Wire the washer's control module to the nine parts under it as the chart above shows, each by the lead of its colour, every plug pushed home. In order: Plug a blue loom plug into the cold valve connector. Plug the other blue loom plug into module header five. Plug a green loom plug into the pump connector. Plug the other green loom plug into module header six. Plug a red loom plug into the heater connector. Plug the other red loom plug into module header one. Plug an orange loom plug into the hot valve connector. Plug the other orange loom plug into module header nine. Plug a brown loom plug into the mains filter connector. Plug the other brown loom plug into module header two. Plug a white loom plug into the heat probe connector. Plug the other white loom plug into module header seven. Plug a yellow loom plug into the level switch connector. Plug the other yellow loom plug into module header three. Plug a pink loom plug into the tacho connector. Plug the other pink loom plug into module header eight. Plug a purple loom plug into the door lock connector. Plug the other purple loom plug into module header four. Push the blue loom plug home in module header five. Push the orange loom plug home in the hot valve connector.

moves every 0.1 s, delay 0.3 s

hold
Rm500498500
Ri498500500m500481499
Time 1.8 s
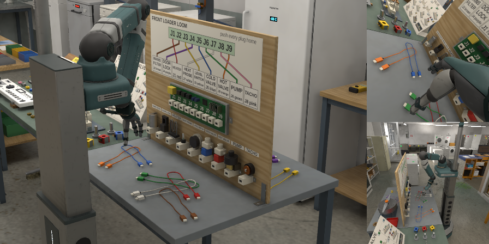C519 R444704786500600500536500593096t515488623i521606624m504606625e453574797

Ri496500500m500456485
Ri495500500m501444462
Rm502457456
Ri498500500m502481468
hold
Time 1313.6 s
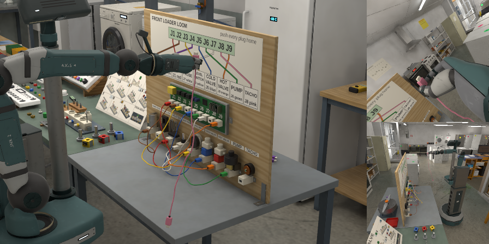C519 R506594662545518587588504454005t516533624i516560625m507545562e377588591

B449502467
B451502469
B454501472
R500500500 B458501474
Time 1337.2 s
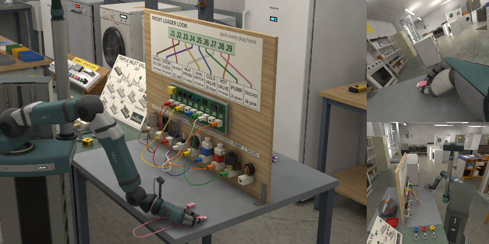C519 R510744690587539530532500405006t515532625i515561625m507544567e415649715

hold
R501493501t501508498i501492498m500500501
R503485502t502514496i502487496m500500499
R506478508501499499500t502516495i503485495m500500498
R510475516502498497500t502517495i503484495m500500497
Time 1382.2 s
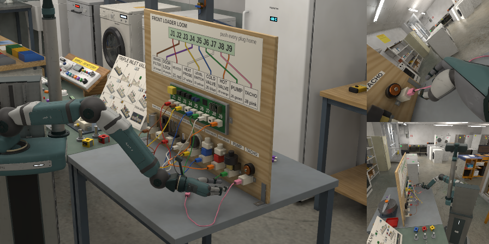C519 R533727720588513546544512411018t515524624i515570625m506543575e414655733

R447482481497504503500
R448471492495502506500
R452462506494499508500
R456457516493497510500
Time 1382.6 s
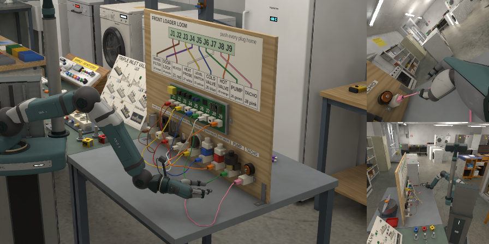C519 R518725711590514540539512409018t515524624i515570625m506543575e410644728

R461456523492495511500
R466457527492493511500
R473465526493494509500
R481475520495495506500
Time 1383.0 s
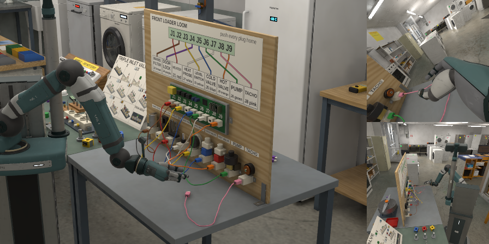C519 R495708713587530539538508408018t515524624i515570625m506543575e397620729

R490486512497497504500
hold
hold
hold
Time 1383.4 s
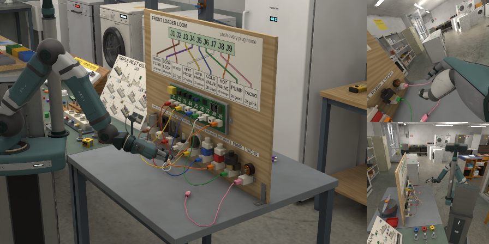C519 R484696722581542542544505410018t515524624i515570625m506543575e380602736

hold
hold
B503500501
B513500502
B528500504
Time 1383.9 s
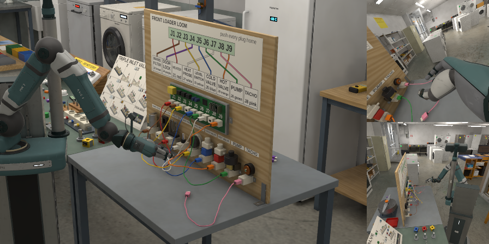C519 R484695723579544542545505411018t515524624i515570625m506543575e379601737

B541500507
B551500509
B557501510
B560501510
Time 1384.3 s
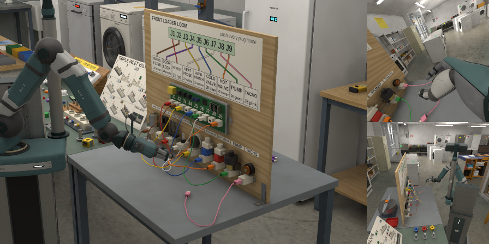C519 R485695719579544543546504411018t515524624i515570625m506543575e380601731

B559500508
B554500507
B545500508
B534500507
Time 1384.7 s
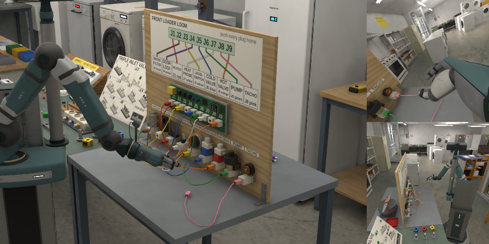C519 R490695700578544545548505413018t515524624i515570625m506543575e385601709

B520500504
B508500503
B509500507
B519500515
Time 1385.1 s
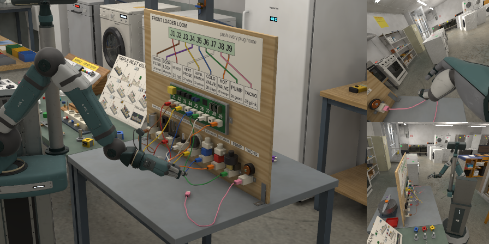C519 R495695683577544547550505414018t515524624i515570625m506543575e389601691

B533501525
R501501497 B544501533
B552502539
R500500501 B558502544
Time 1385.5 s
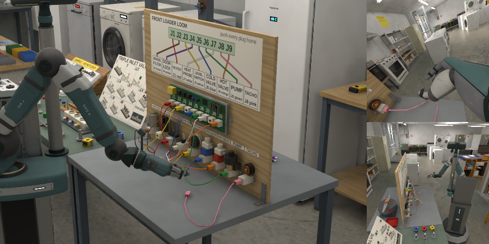C519 R497695682576544549552504415018t515524624i515570625m506543575e391601686

B562503547
R500500500500500500500 B564503548
B564503548
B560503544
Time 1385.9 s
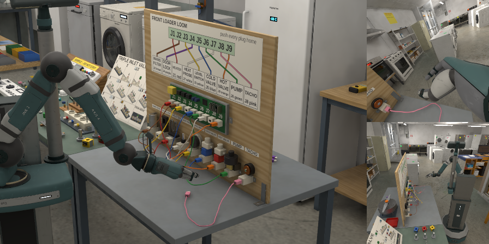C519 R505695679570544557562505421018t515524624i515570625m506543575e400601672

B555502541
B547502534
B537501527
B526501519
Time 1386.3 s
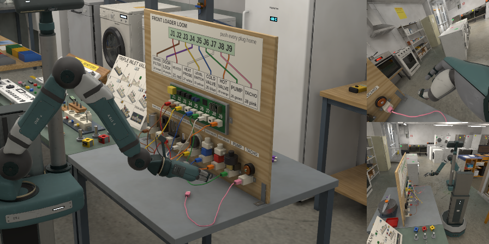C519 R516695677560544567573505431018t515524624i515570625m506543575e413601655

B514501510
R499500500
hold
hold
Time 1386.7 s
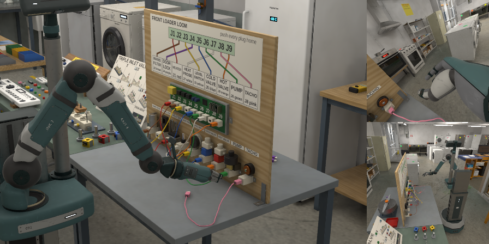C519 R523695676554544572578505438018t515524624i515570625m506543575e422601645

hold
hold
R500499500
hold
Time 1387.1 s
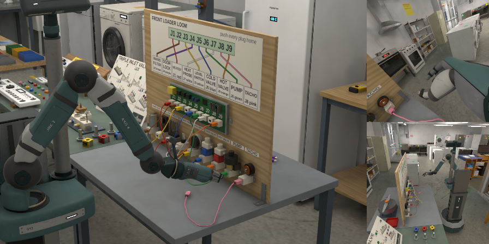C519 R524695676554544572578505438018t515524624i515570625m506543575e423601644

hold
hold
R493506510500498500500 B500500500
R485514520499495499500
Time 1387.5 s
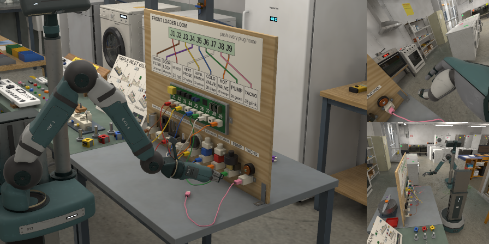C519 R524695676554544572578505438018t515524624i515570625m506543575e423601644

R476522530499493499500
R470526537499491499500
R466529539499490499500
R464530539499489498500
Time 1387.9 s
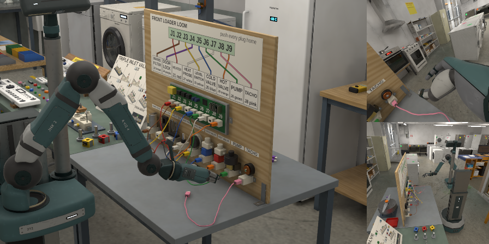C519 R521698680552544573581504441018t515524624i515570625m506543575e424602646

R462531538499489498500
R462533537499489499500
R467537534500490499500
R473540531500491498500
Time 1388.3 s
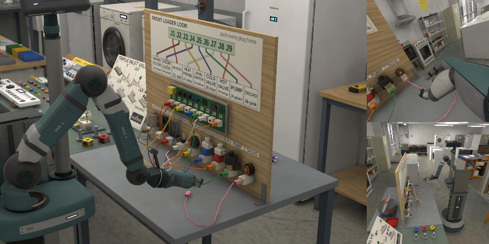C519 R507710696542544579588501453018t515524624i515570625m506543575e428607655

R481536524500493499500
R487528517500495499500
R493515509
hold
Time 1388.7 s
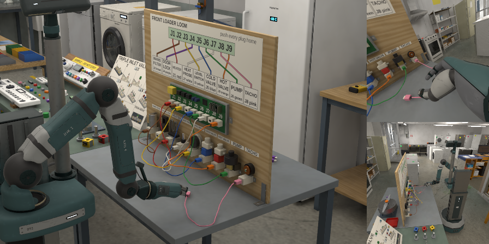C519 R493726711531544584594498466018t515524624i515570625m506543575e434619667

hold
hold
R508499513500499501500
R517499526501498501500
R522499533502498501500
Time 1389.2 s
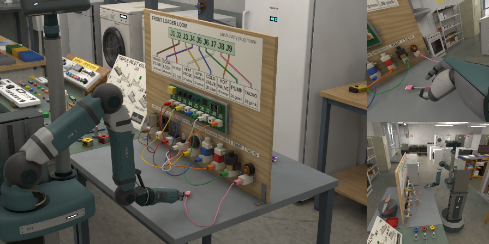C519 R489733716528544585595497470018t515524624i515570625m506543575e437626672

R523501535502498501500
R517515528501498501500
R509529518
R504527511500499500500
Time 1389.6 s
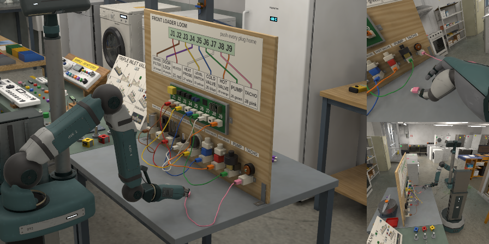C519 R496733725525543587596499472018t515524624i515570625m506543575e437628675

R502516508
R501507504
R500502501500500500500
R500500500
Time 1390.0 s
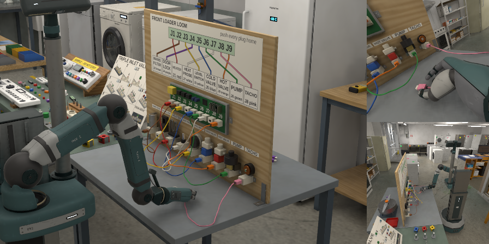C519 R501742735523542588597500475018t515524624i515570625m506543575e440638680

hold
hold
hold
hold
hold
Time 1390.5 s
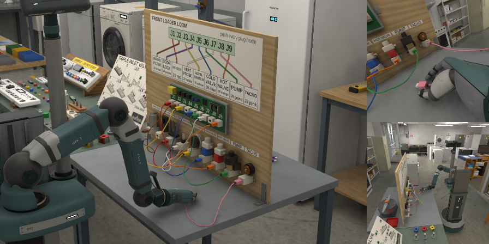C519 R501744736522542588597500475018t515524624i515570625m506543575e440640680

Rt500504500i500496500
hold
Ri500496500
Rt500503500i500496500
Rt500503500i500496500
Ri500496500
Rt500503500i500496500
Rt500503500i500496500
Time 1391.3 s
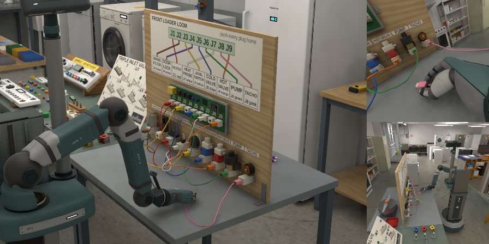C519 R501744736522542588597500475012t515528624i516566625m506543575e440640680

Rt500503500i500495500
Rt500501500i500498499
Rt500504499i501495498m500500498
Rt500509498i501491497m500500497
Rt500510497i501491497m500500497
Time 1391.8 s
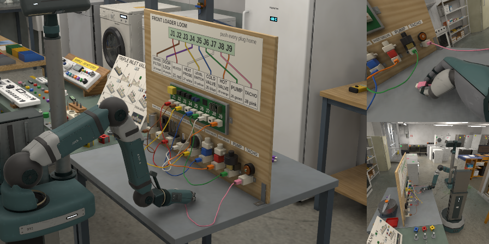C519 R501744736522542588597500475007t515531624i516561626m506543575e440640680

Rt500511497i501491497m500500497
Rt501511497i502491497m500500497
Rt501510497m500500497
Rm500500497
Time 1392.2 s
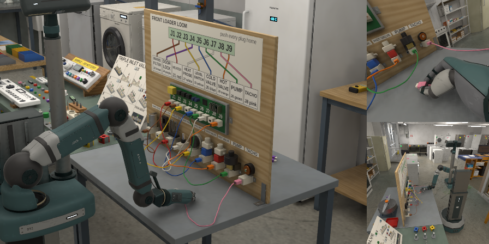C519 R501744736522542588597500475005t515531624i516559625m506543572e440640680

R500496499t502514496i502487496m500500497
R499491497t502515495i502486495m500500497
R500483494499501500500i502485495m500500497
R501475490498501500500m500500497
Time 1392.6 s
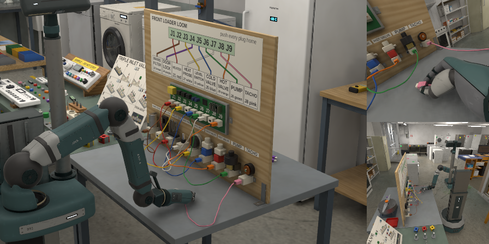C519 R501744736522542588597500475005t515532624i516560625m506544568e440640680

R504467484496502500500
R508458477494502500500m500501498
R513455472495504500500
R520457469497506500500
